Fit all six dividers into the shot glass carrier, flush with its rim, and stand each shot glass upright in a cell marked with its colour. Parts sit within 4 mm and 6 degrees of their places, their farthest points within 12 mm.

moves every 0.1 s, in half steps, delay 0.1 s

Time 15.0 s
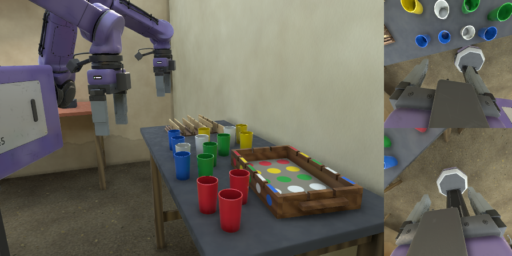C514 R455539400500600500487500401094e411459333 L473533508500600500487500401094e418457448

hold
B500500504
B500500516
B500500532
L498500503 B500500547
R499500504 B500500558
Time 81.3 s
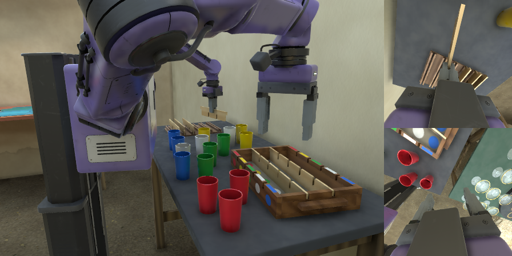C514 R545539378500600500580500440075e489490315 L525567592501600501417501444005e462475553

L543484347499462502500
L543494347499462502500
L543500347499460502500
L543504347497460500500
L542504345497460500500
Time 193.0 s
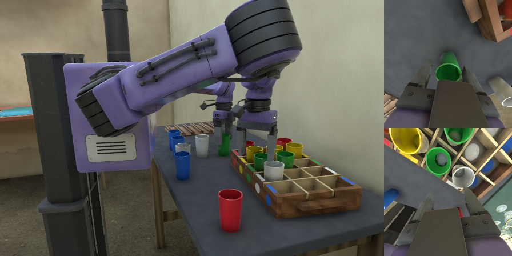C514 R543569429500600500582500442074e525495349 L530584518500600500442500418074e464526569

hold
hold
hold
L501488498
L505468494e511504496
L517442480e528504495
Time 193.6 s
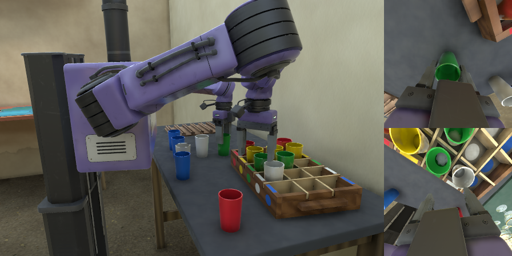C514 R543569429500600500582500442074e525495349 L530583518500600500442500418055e464526569

L533420462e561508484
L550406443
L562404429
L570406420
L572410417
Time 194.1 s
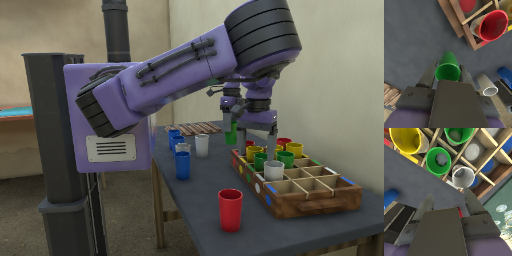C514 R543569429500600500582500442074e525495349 L538567509500600500442500418055e476527566

L575420411
L580438405e612474426
L585462399e610482416
L589482395e603494406
L592496394e595498400
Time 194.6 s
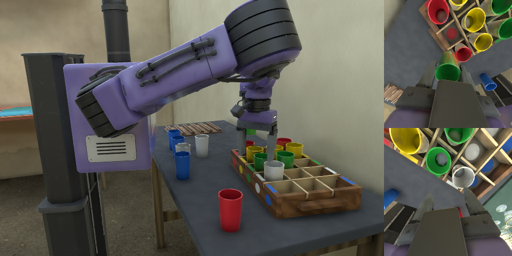C514 R543569429500600500582500442074e525495349 L554554491499600500442500418055e499522553

L593502393e586502395
L593506393e579502385
L592508392e572504377
L592508392e563504369
L592508392e553502360
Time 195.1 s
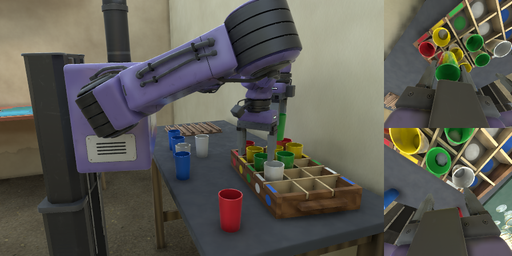C514 R543569429500600500582500442074e525495349 L572555470499600500442500418055e516521532

L585508402
L572508417
L551506441
L529504467
hold
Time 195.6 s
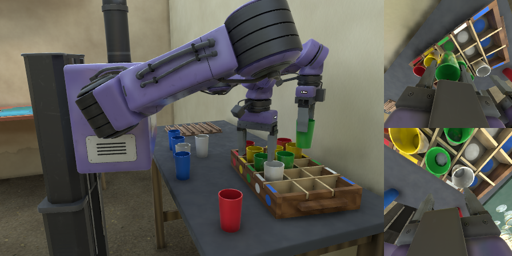C514 R544569429500600500582500442074e525495349 L587556453499600500442500418055e524520506

hold
hold
hold
hold
L500518500
L500542500
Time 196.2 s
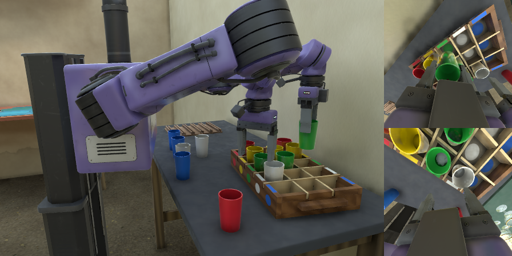C514 R543569429500600500582500442074e525495349 L588556452500600500442500418055e524520504

L500574500e499548504
L500596500e498560506
L500606500e495564506
L500602500e493558505
L499580502
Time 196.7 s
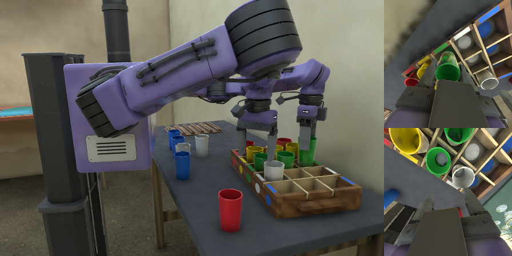C514 R543569429500600500582500442074e525495349 L588572452500600500442500418055e524528505

L499556502
L499532502
hold
hold
hold
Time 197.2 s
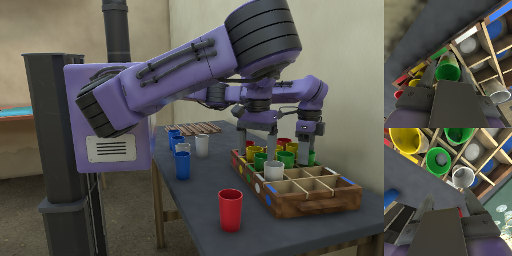C514 R543569429500600500582500442074e525495349 L588581452500600500442500418055e523534505

L500502500500500500520
hold
hold
hold
L500494500
L500474500
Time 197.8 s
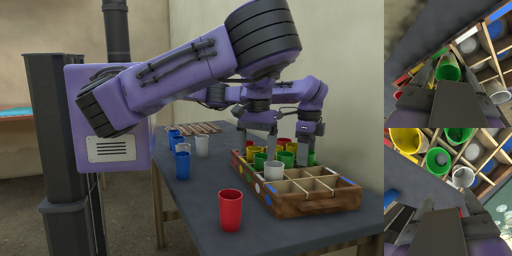C514 R543569429500600500582500442074e525495349 L588581452500600500442500418075e523534505

L500452500
L500434500
L498430499e505464497
L500446500e504474495
L498468499e504490493
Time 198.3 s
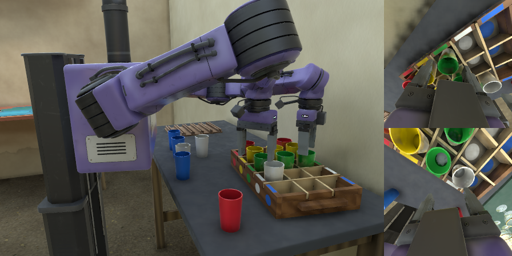C514 R543569429500600500582500442074e525495349 L588571452500600500442500418075e524529505

Le501498496
L500496500
hold
hold
B499500500
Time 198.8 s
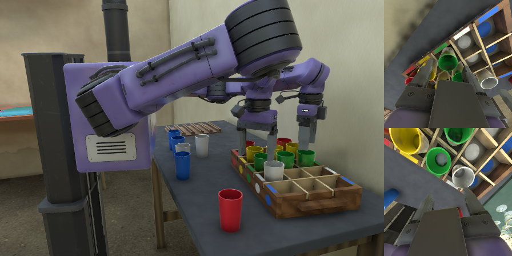C514 R543569429500600500582500442074e525495349 L588569452500600500442500418075e524528505

B492500500
B479500500
B463500500
B451500500
B443500500
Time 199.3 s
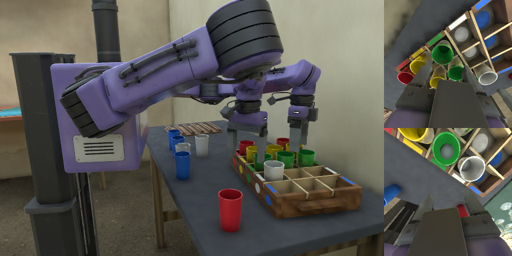C514 R534569429499600500582501442074e517495349 L578570451499600500442500418075e516528504

B441500500
B443500500
B450500500
B461500500
B475500500
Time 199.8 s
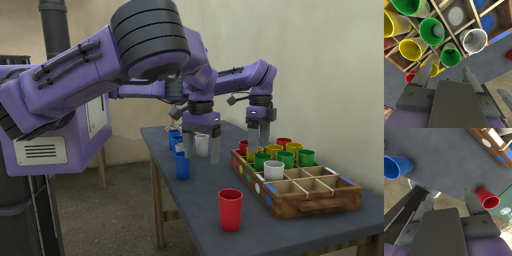C514 R503568426500600500582500442074e488495346 L548568449500600500442500418075e486528501

B490500501
B499500508
B501500520
L502502504 B500500535
B500500548
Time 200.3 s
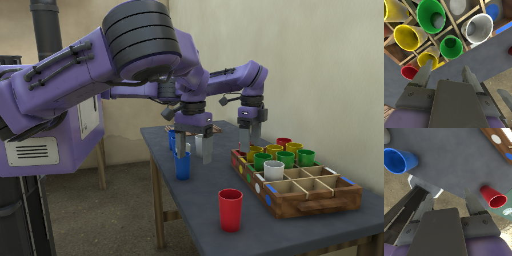C514 R500569429499600501584501445074e484495348 L544569453500600500445500416075e478528503

R494496506499498499500 B500500559
L498500504500498500500 B500500567
B500500572
B500500575
L498498501 B500500577
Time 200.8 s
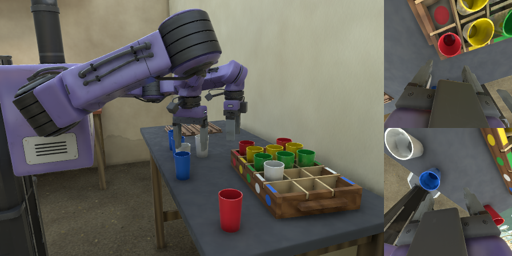C514 R497569454500600500594500467074e500495369 L534569488500600500467500406075e461528520

B500500575
B500500570
B500500563
B500500554
B500500543
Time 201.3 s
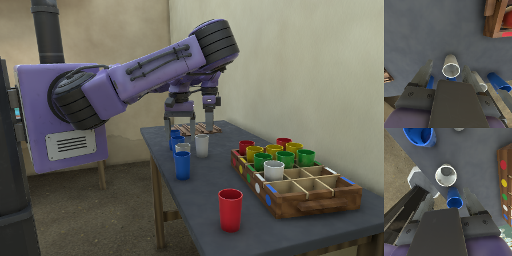C514 R488569479500600500600500492074e512495399 L514569521500600500492500400075e435528534

R501500497 B500500530
L501500496 B500500516
L503500495500502500500
hold
R501500498
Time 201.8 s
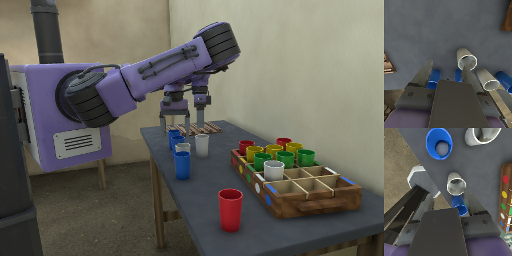C514 R484569486500600500600500500074e515495410 L507569530500600500499500400075e425528537

hold
hold
E498500
E481500
E454500
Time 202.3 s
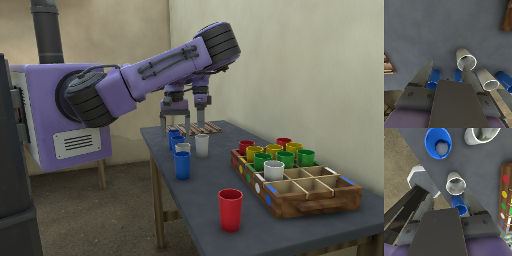C514 R484569486500600500600500500074e515495410 L508569529500600500499500400075e425528537

E428500
E419500
E432500
hold
hold
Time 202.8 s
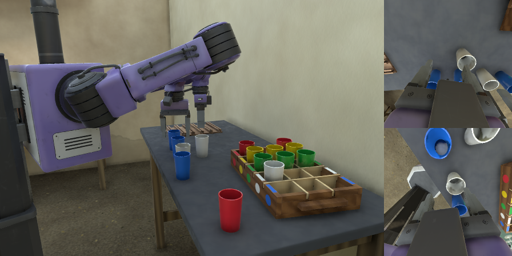C514 R484569486500600500600500500074e515495410 L508569529500600500499500400075e425528537

hold
hold
hold
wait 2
L479500513500506500500
L458500528500514500500
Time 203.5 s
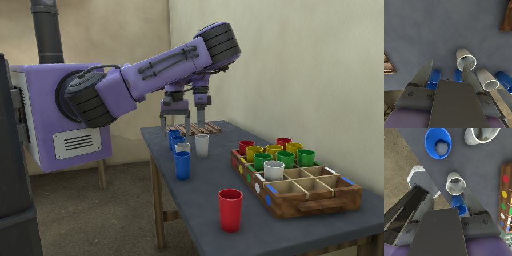C514 R484569486500600500600500500074e515495410 L508569529500600500499500400075e425528537

L429500552500524500500e432518562
R498500504 L405500570500530500500e413520574
R497500522500506500500 L389500579500536500500e397526576
R494502546500514500500 L382500582498538501500e386522571
R491504579500526500500 L378500584500540503500e386520561
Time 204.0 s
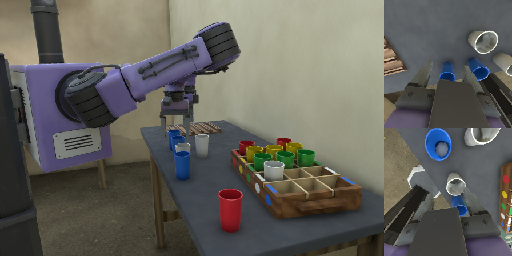C514 R484569487500600500600500499074e515495410 L492569540501600500481500402075e412531548

R487506604500534500500 L378500587500538503500e385516552
R484506623500540500500 L378500587501540502500e380516543
R484506633500544500500 L378500587501540502500e382512535
R483506636502546499500 L377500585501540502500e383508526
R482508637502546499500 L377500585500538503500e379492521
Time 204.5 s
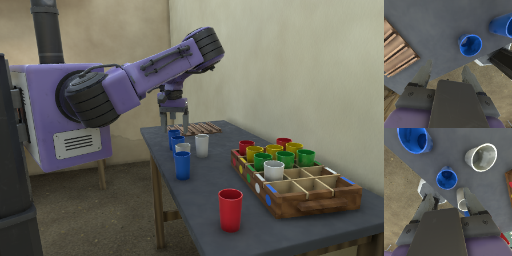C514 R482570508500600499597500474074e508495429 L469569557501600500456501410075e389535558

R483506636502544499500 L378500584500528503500e382486515
R484506633502544499500 L383498584498518501500e389486507
R486506617503538500500 L397498573
R489504593504530499500 L418498558500504500500
R493502558504520499500 L447500536
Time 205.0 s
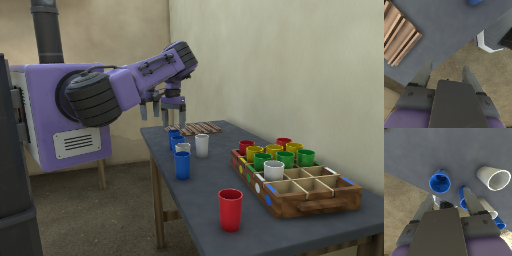C514 R479571534500600499585500448074e491502451 L446569573500600499443500418075e367533561

R497500530
R501500512502504499500
hold
hold
hold
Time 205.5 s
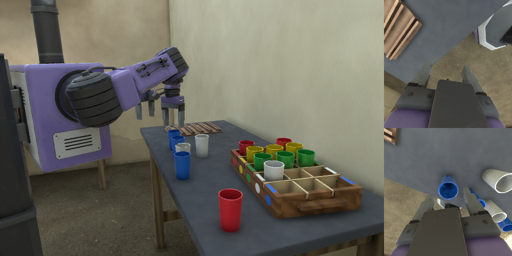C514 R478571539500600500582500442074e484505456 L441569577500600500442500418075e361532561

R500522500
R500546497
R500566497
R502570499
R500552500
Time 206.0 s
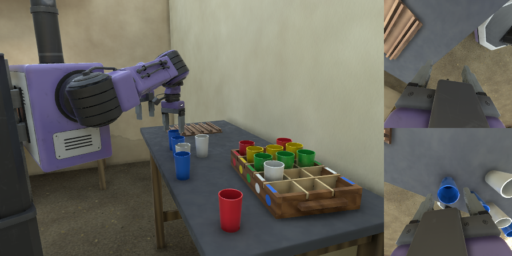C514 R478578539500600500582500443074e484508457 L441569577500600500442500418075e361532561

hold
L499498498
hold
hold
hold
R500500500500500500477
